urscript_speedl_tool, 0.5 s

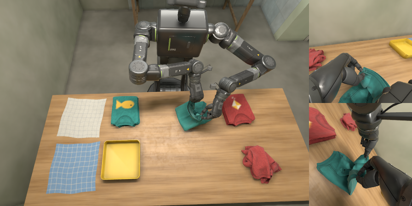R 232 915 446, -15 99 -6, 37 0 -93, 0, tips 15 39 124, 16 55 125, 7 45 63, -10 43 56, -22 42 51. L 273 916 342, -57 82 -7, -12 0 99, 0, tips 16 -39 123, 17 -56 124, 7 -45 63, -10 -43 56, -22 -42 51. Base. Camera 1074, -1 91 42, 100 1 0

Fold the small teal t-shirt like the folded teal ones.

speedl(in_tool([0.066, 0.003, 0.038, 0.01, -0.14, 0.00]), a=5) # right
rq_move(254) # right
set_thumb([0.000, 0.000, 0.000]) # right
set_index([0.000, 0.000, 0.000]) # right
set_middle([0.000, 0.000, 0.000]) # right
set_ring([0.000, 0.000, 0.000]) # right
set_little([0.000, 0.000, 0.000]) # right
speedl(in_tool([-0.075, 0.013, 0.006, 0.00, 0.12, 0.00]), a=5) # left
rq_move(255) # left
set_thumb([0.000, 0.000, 0.000]) # left
set_index([0.000, 0.000, 0.000]) # left
set_middle([0.000, 0.000, 0.000]) # left
set_ring([0.000, 0.000, 0.000]) # left
set_little([0.000, 0.000, 0.000]) # left
set_base([0.000, 0.000, 0.000])
